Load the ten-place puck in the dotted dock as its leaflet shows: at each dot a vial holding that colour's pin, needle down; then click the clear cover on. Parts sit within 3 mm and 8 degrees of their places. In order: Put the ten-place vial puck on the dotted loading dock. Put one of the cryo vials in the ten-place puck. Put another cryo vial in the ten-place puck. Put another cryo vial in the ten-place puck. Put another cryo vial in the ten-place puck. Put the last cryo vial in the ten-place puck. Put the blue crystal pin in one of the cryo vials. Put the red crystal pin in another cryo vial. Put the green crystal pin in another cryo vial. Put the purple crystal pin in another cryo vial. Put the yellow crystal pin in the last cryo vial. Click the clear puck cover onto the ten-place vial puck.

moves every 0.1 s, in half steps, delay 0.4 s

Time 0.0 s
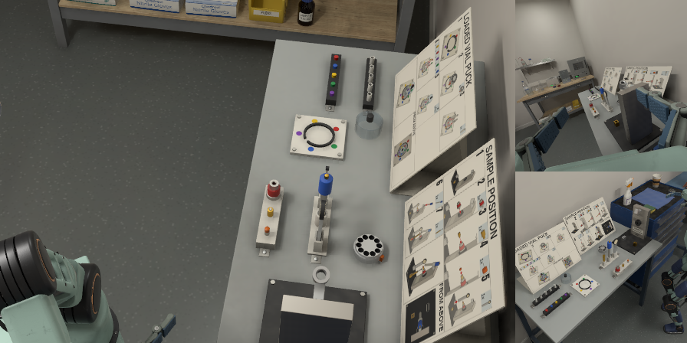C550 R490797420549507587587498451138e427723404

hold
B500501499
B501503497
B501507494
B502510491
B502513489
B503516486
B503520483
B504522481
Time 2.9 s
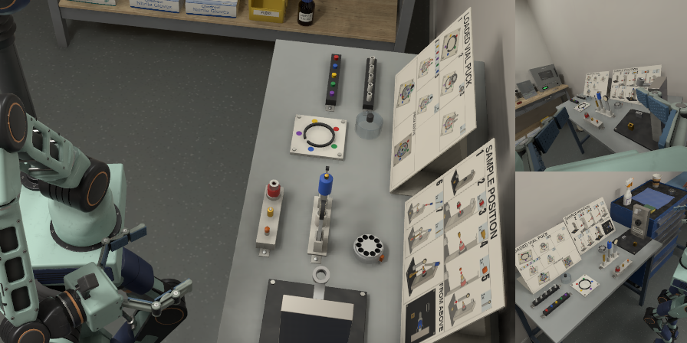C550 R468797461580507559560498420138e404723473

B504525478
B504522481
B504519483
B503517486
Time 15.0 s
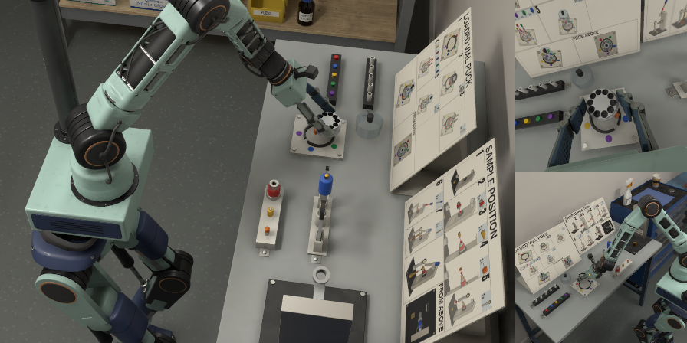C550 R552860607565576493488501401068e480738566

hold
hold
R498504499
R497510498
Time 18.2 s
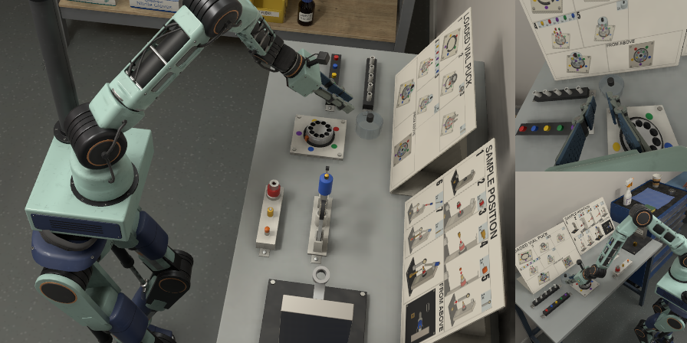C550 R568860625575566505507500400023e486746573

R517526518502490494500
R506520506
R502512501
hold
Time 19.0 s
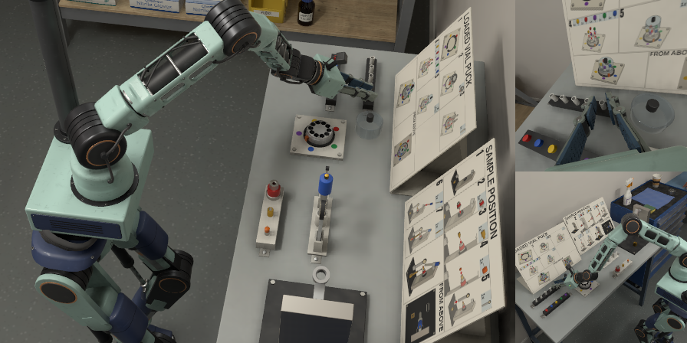C550 R582866638580555523528500404023e495760575

hold
hold
hold
hold
hold
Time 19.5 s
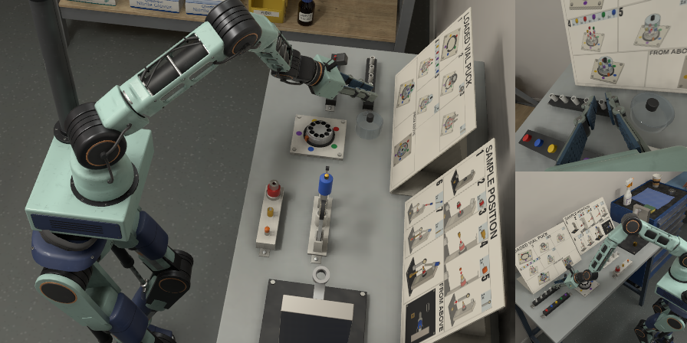C550 R583866638580555523528501404018e496761574

R498486499
R497470498
R488456489
R475450476500502500500
R453458455
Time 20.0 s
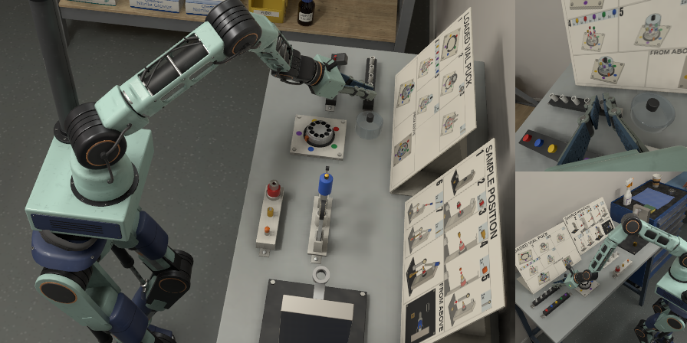C550 R583866638580555523528501404011e496761574

R435472435500504500500
R429484426500504500500
R427490425500504500500
R427494425499504502500e467458473
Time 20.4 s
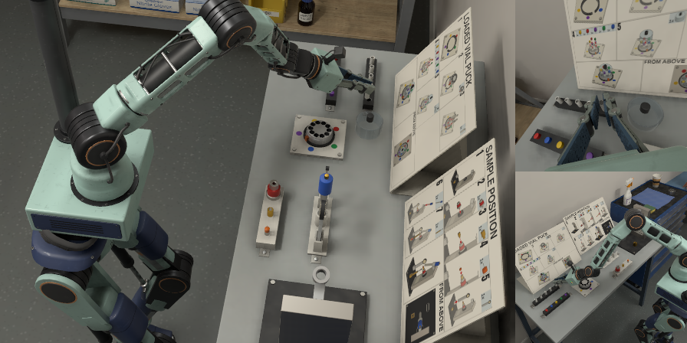C550 R579857636580555523527501404011e492753571

R426498427499504502500
R426502427500504500500
R433508434500504500500
R454518453
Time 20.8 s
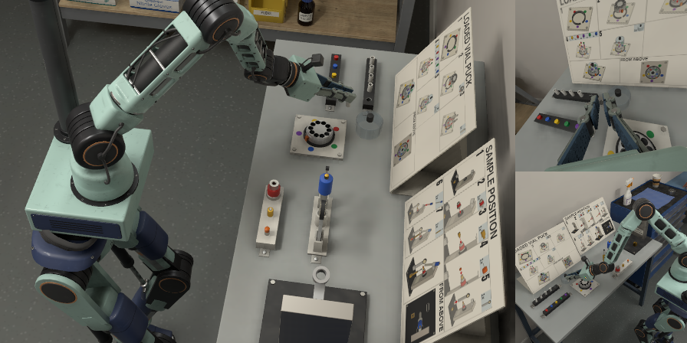C550 R564853620581555522525501403011e486741562

R476526475
R491524489499502502500
R498512496
hold
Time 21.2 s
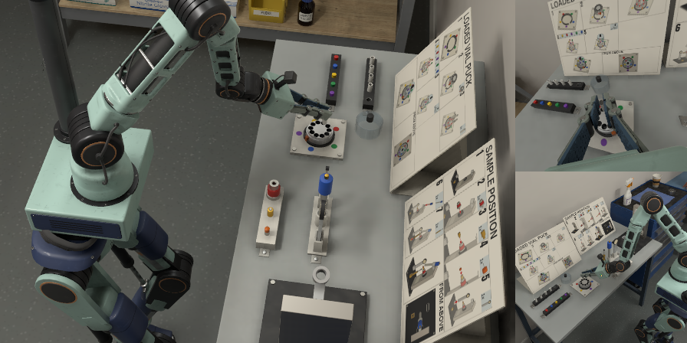C550 R547853604581555520523501403011e480735557

hold
hold
R499506502
R499512502
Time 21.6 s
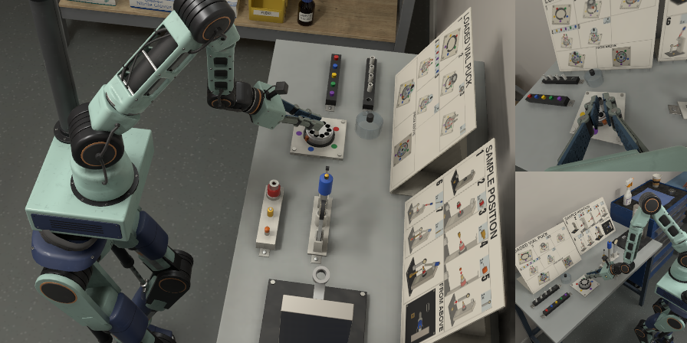C550 R545857602581555519522501403011e483737557

R500514500
R500516500
R500520500
R500522500
R500518500
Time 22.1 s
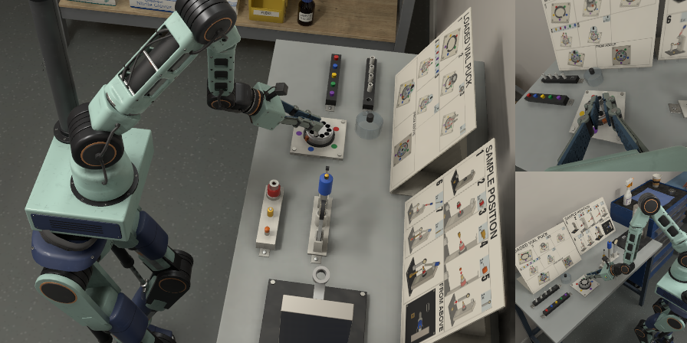C550 R545858602581555519522501402011e484738558

R500512500
Re509508494
hold
hold
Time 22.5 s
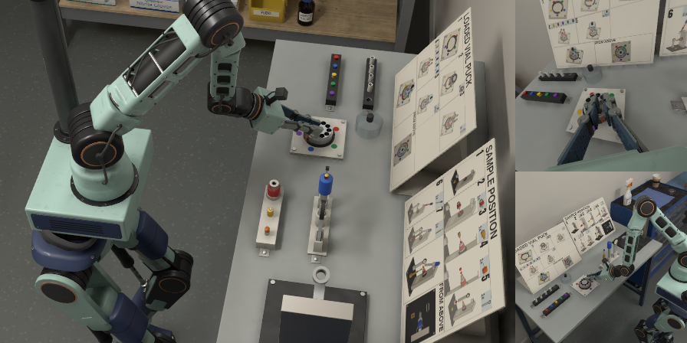C550 R545863602581555519522501402011e487741559

R500502500500500500510
R500502500500500500505
hold
R500500500
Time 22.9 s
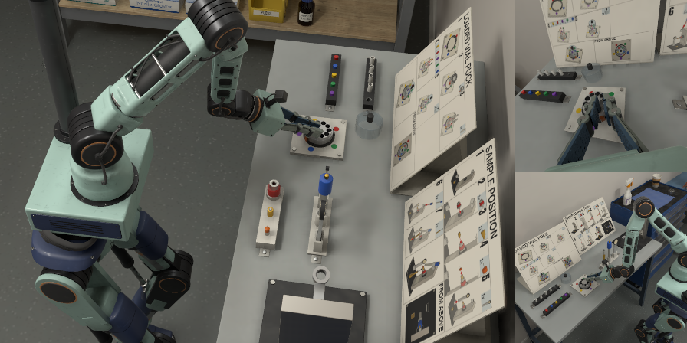C550 R545864602581555519522501402011e489743558

hold
hold
R500486500
R502472504
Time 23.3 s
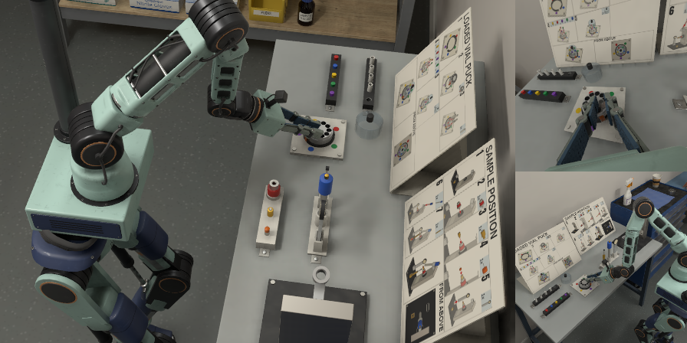C550 R545864602581555519522501402016e489743558

R523470527500498500500
R547478555500498500507
R562488573500498500500
R567496580
R570500582500496500500
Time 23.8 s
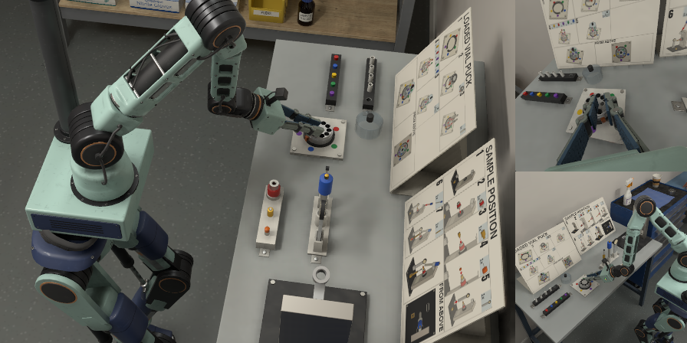C550 R545861602581555519522501402016e487741557

R570502582
R570504582499496497500
R569508584e517548547
R570514580500496500500e517552547
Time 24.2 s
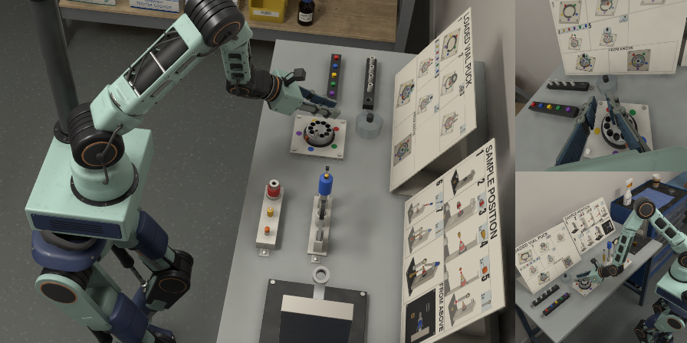C550 R560858619581555520524501403023e489745564

R564518574
R543526550
R523532527501498498500
R509524508
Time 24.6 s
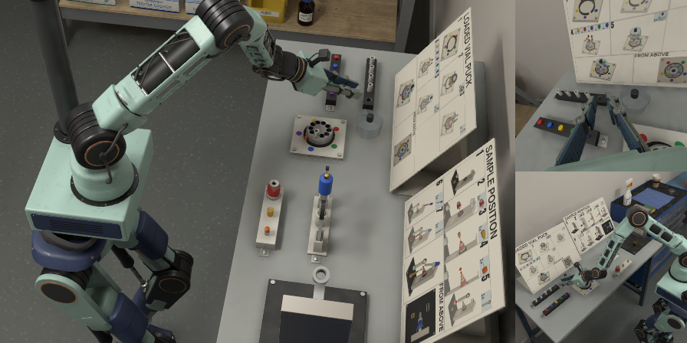C550 R573859635581555522526500403023e492753571

R503514499
R500504500
hold
hold
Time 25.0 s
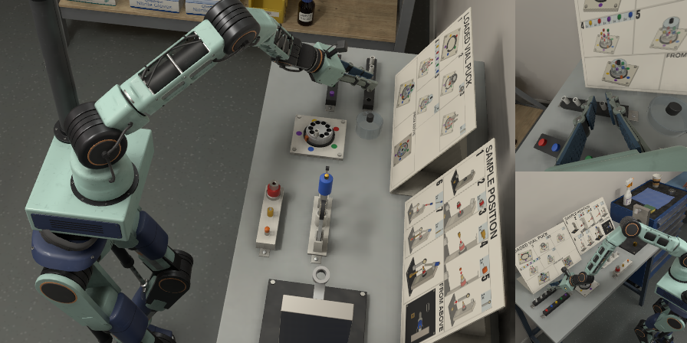C550 R583864647580555523527501404023e495763578

R500500500500500500477
hold
hold
hold
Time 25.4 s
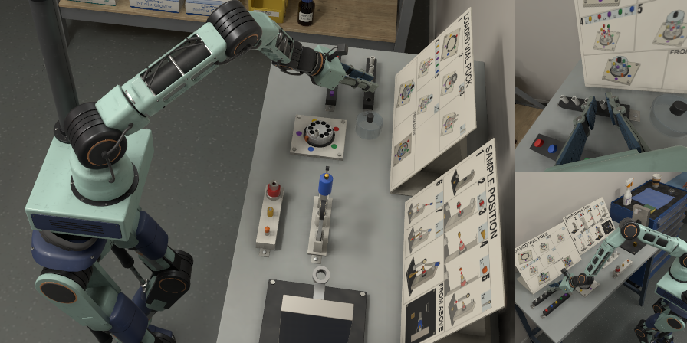C550 R584866647581554523527501404023e496765578

hold
hold
R500488500
R498472499
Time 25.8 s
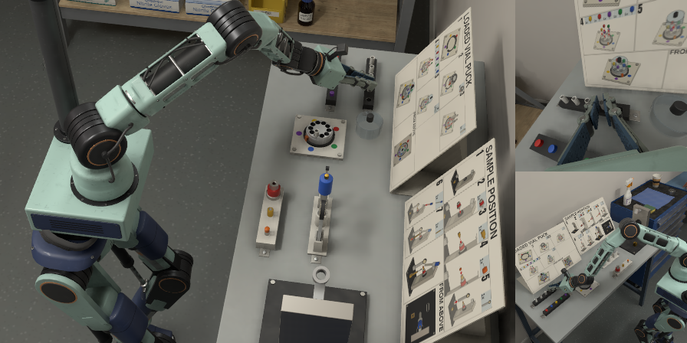C550 R584866647581554523527501404011e496765578

R491458489
R481452478
R462458456500502500500
R445470435500504500500
R440482424500504500500
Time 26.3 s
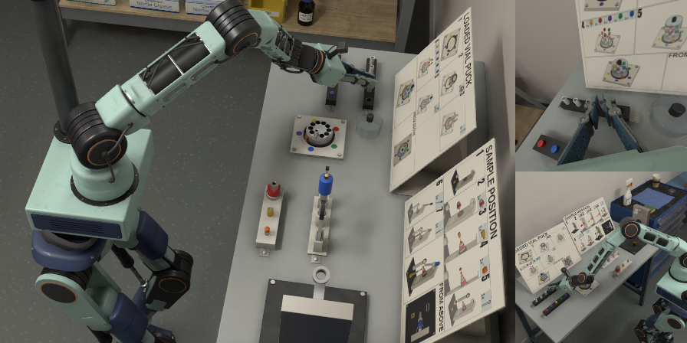C550 R583862647581554524528501404011e494760577

R439488421499504502500
R437494422499506502500
R437498422e473462472
R442504425500504500500e475468476
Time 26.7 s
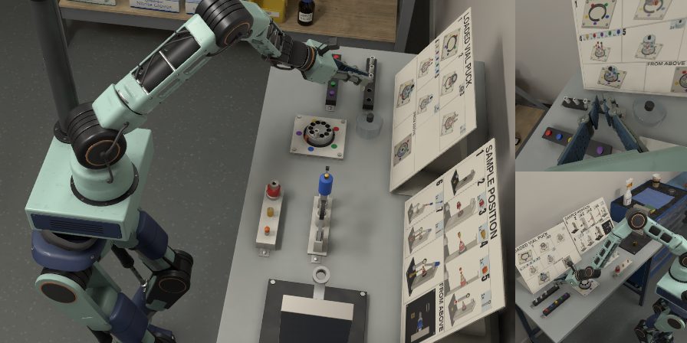C550 R575854638581554523527501404011e491751571

R446508433e484478477
R462518453
R481524478497502501500
R494522491
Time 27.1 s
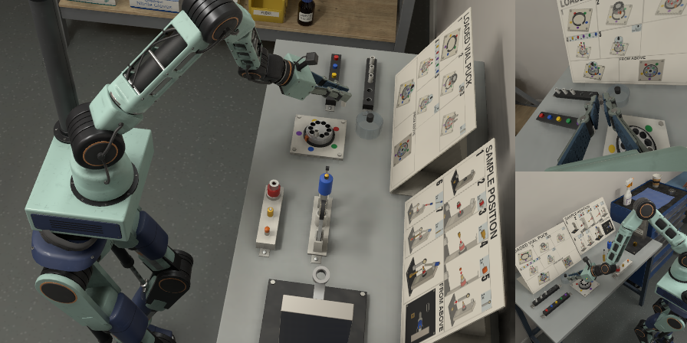C550 R562852621581554521524501403011e485741562

R498512496500502500500
hold
R500502500
hold
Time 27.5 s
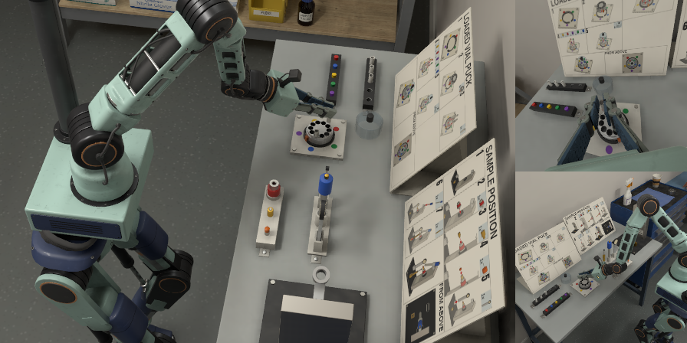C550 R553855610582554519523501403011e484739559

hold
R499504502
R499510502
R499514502
R500518500
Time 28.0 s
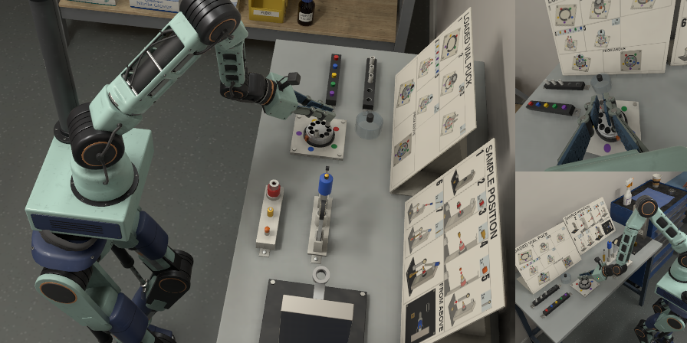C550 R553857610582554519522501402011e485740560

R500522500
R500522500
R500516500
R501510498
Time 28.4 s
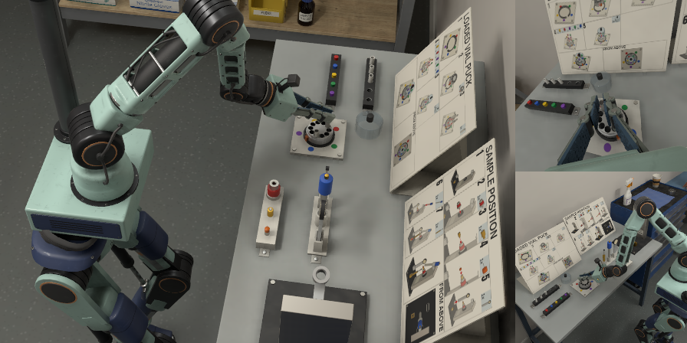C550 R553859610582554519522501402011e486741561

hold
hold
R500502500
hold
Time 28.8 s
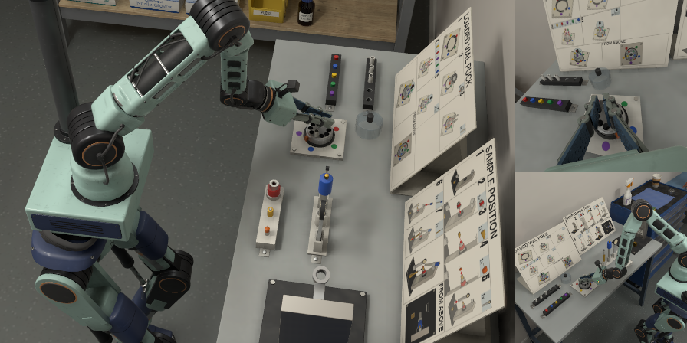C550 R553863610582554519522500402011e490745562

R500502500500500500510
R500502500500500500505
hold
hold
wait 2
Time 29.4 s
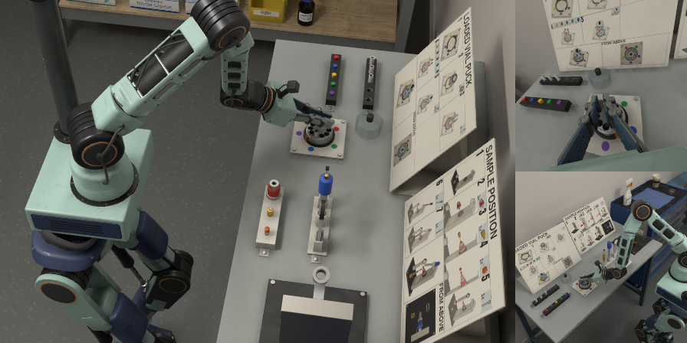C550 R553864610582554519522501402014e490746562

R500486500
R502474504
R518472527500496500500
R540478555500494500507
R553488576500494500500
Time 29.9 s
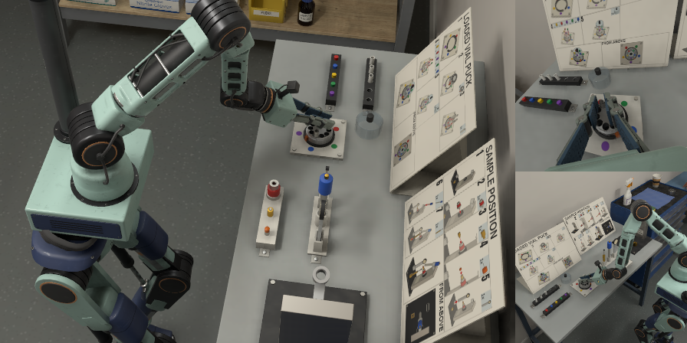C550 R553863610582554519522501402016e489745561

R557496584500492500500
R561500586500490500500
R561502586500490500500
R559506585501490498500e515542539
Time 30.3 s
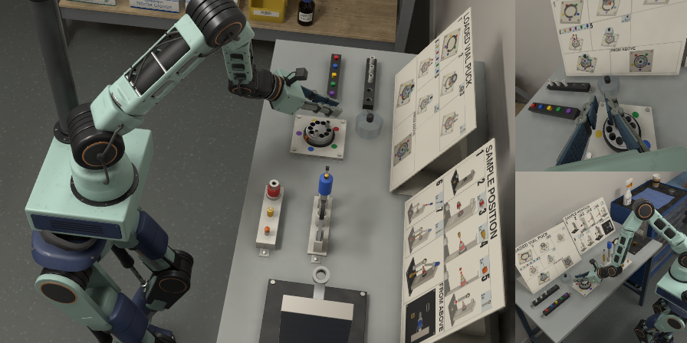C550 R559858618581554521524501403022e488743562

R558508586501490498500
R556514583500490500500
R553520576500492500500
R535528552501494498500
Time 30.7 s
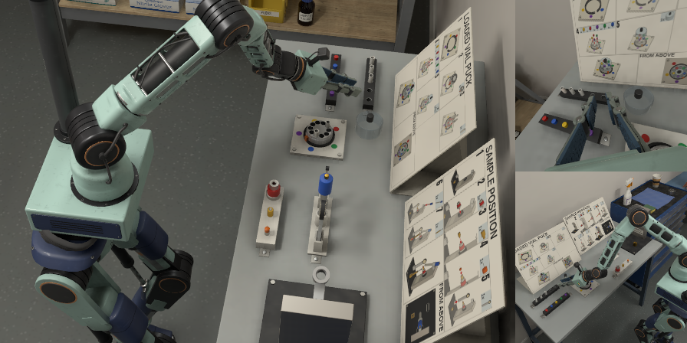C550 R574858639580554527531501405023e492753571

R517532525
R506524506
R502512501
R500504500
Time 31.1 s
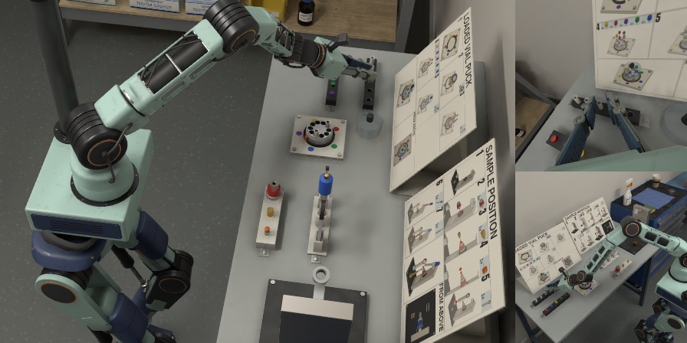C550 R584861654578554531536501407023e494762578

hold
hold
hold
R500500500500500500477
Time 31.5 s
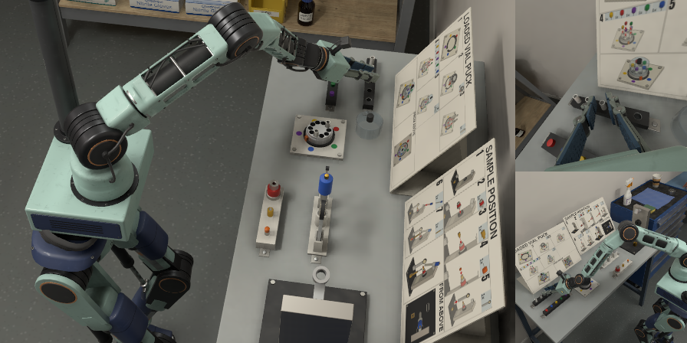C550 R585866656578554532537501407023e496768580

hold
hold
hold
hold
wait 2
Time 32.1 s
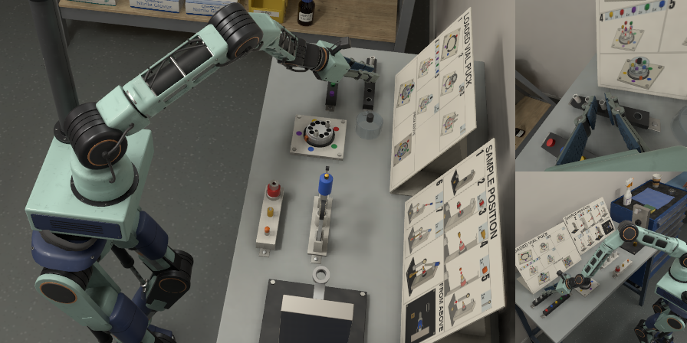C550 R585866656578554532537501407011e496768580

hold
R500488500
R497472498
R490458486
R481452471
R467460445
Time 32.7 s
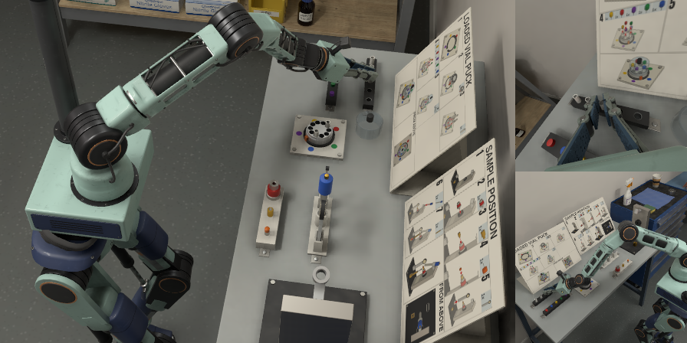C550 R585866656578554532537501407011e496767580

R454472424
R449482414500498500500
R448490412e483448446
R448494412
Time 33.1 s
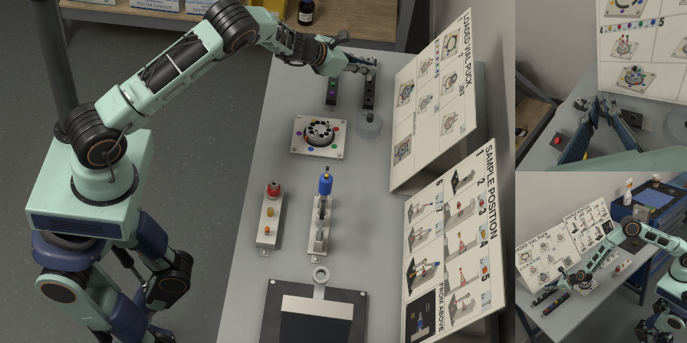C550 R583858653578553532537501407011e494760577

R446496411499500502500
R446498411
R446502411
R447504414
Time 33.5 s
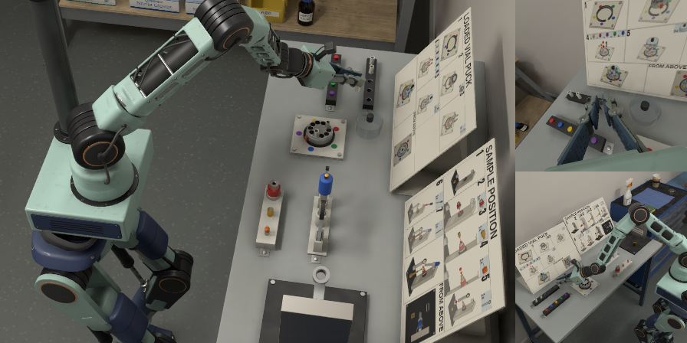C550 R570853632578553533538501408011e490745561

R452508420
R467518445e498496474
R483526472e511510491
R493520488500500500500e513512499
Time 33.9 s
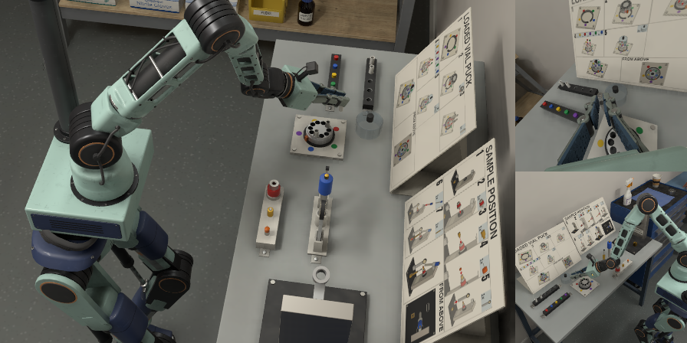C550 R560852615578554533538500408011e487739552

R498512496
hold
hold
hold
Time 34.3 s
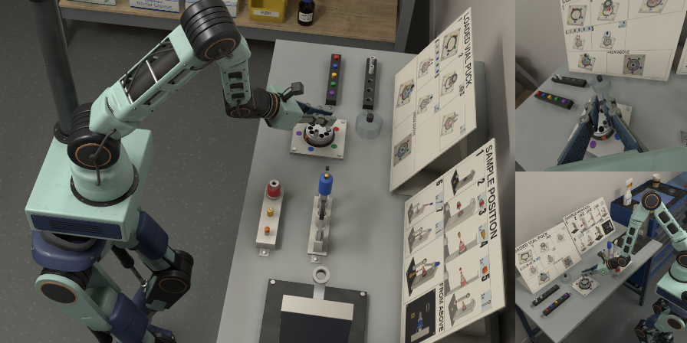C550 R552856603578554533538500408011e487739546

R500504500
R500510500
R500514500
R499518502
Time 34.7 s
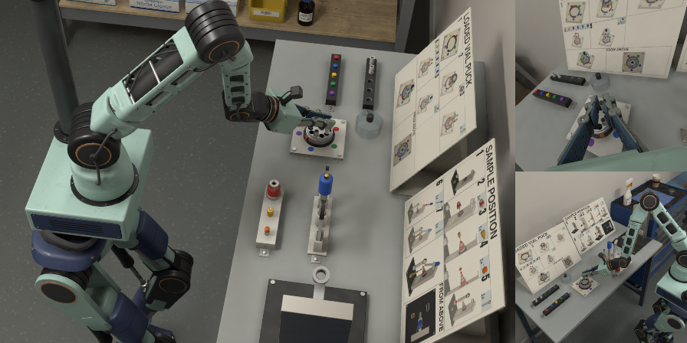C550 R552857602578554533538500408011e488739546

R500520500
R500520500
R500518500
R500512500e514514490
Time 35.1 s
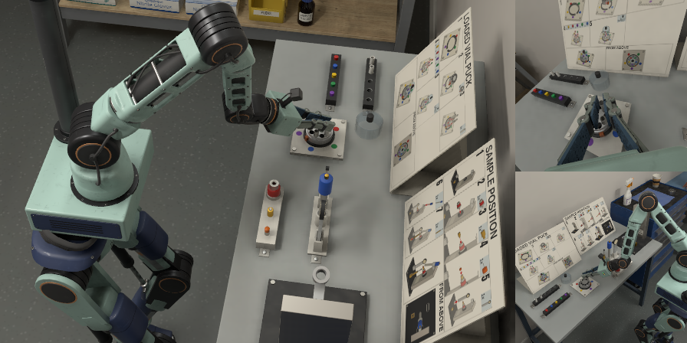C550 R552859603578554533539500408011e489741546

hold
hold
R500502500
hold
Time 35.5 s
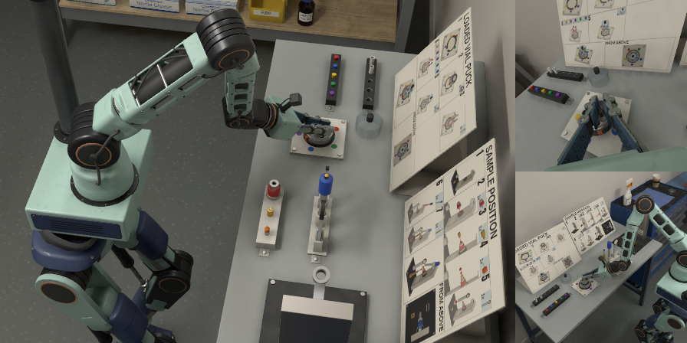C550 R552864603578554533538500408011e494745546

R500502500500500500510
R500502500500500500505
hold
hold
hold
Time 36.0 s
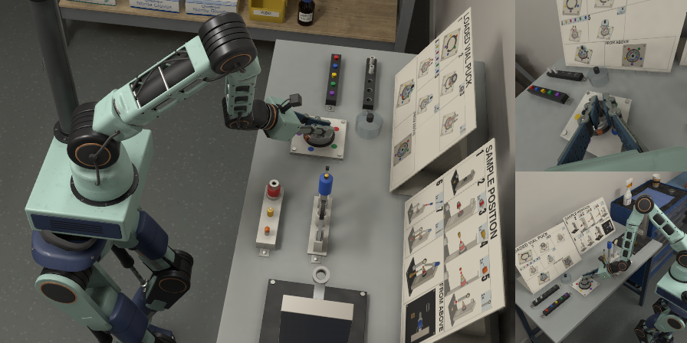C550 R552864603578553533538500408012e494746545

hold
hold
hold
hold
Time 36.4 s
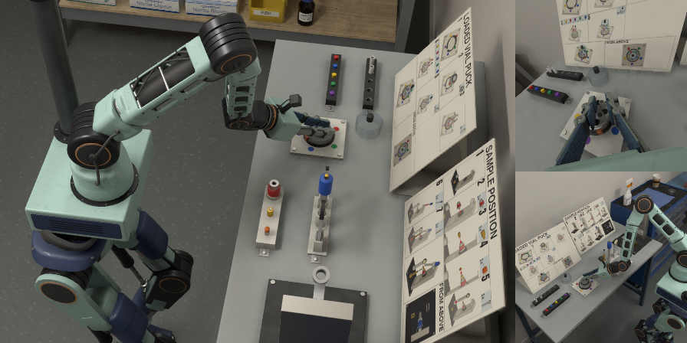C550 R552864603578553533538500408021e494746545

hold
R500486500
R504474505
R518472531
R535480564500500500507
R546490586500502500500
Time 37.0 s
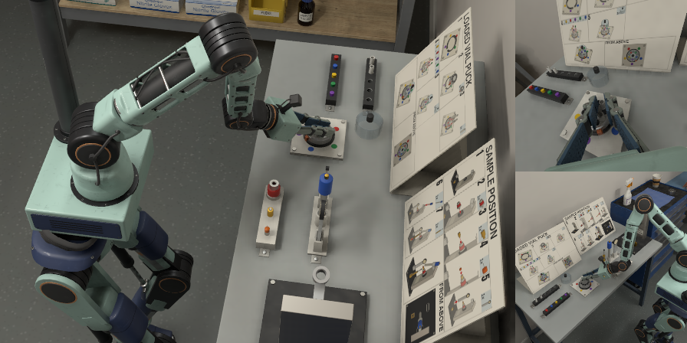C550 R552863603578553533539500408016e493745545

R549496593
R551498594500502500500
R551500594500504500500e507532565
R552502595e505538568
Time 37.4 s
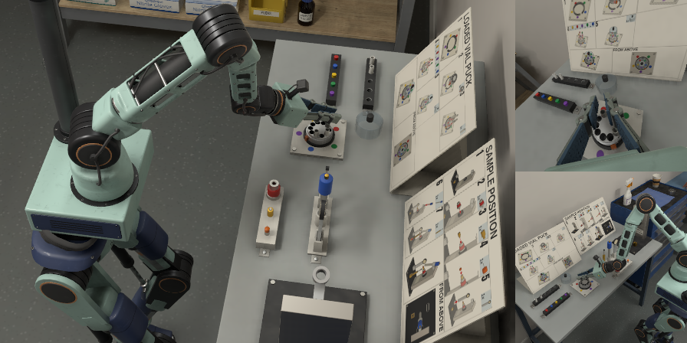C550 R558858612578553533538500408019e491743548

R550504595500502500500
R551506594
R551508594501502498500
R550514591499502497500
